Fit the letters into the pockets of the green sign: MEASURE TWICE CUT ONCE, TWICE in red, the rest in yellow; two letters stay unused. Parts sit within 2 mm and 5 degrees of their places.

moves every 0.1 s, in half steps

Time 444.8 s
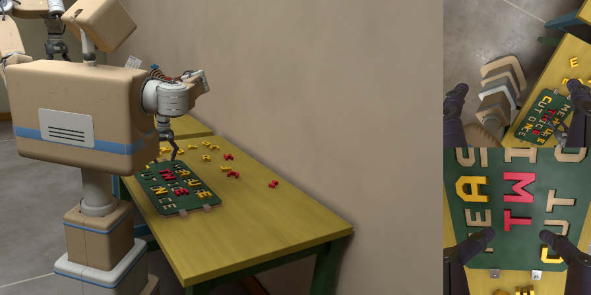C520 R446656619502600499411501454059t500462646i500537646e481563588 L332572636500600500558500581126t500575646i500426647e303505589

B500500497
B499501491
B498502484
B498503475
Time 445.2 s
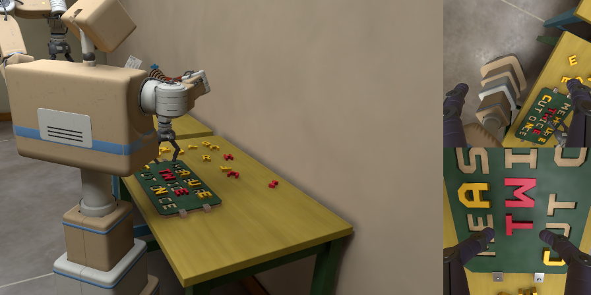C520 R448656617502600498410501457059t500462646i500537646e482563586 L335572638500600500561500580126t500575646i500426647e304505591

B498504467
B497505459
B496505452
B495506446
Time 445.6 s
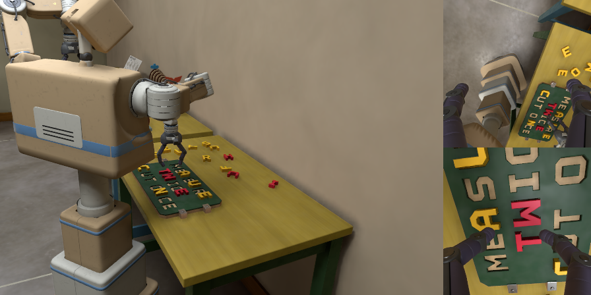C520 R456656610502600498405501468059t500462646i500537646e485563575 L346572645500600500570500571126t500575646i500426647e309505601

B495507440
B495508433
B495508429
B494509424
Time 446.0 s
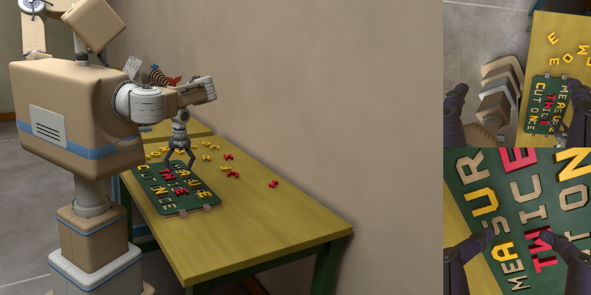C520 R467656596501600498401501488059t500462646i500537646e488563557 L366572652500600500583500556126t500575646i500426647e321505616

B494510421
B494510419
B493510415
B493510414
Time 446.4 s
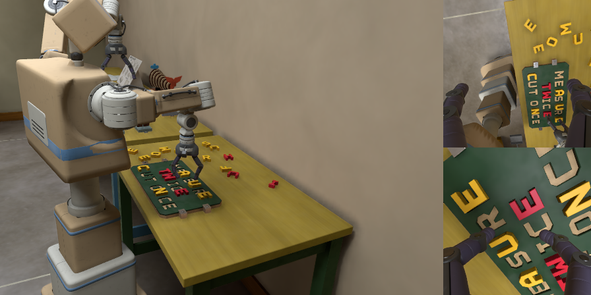C520 R476656577501600498401501512059t500462646i500537646e487563535 L391572656500600499594500534126t500575646i500426647e338505632

B494510414
B494510414
B493510417
B493510417
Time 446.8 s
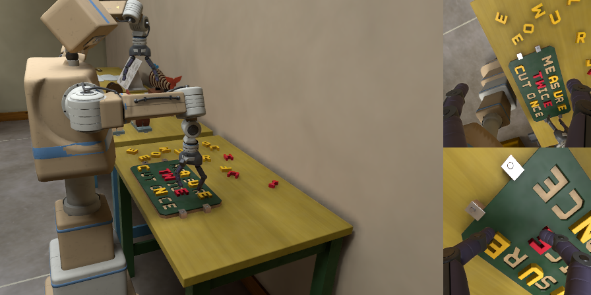C520 R480656556500600497407501536059t500462646i500537646e480563512 L418572653500600500599500510126t500575646i500426647e360505643

B494509421
B494509423
B495509428
B495508432
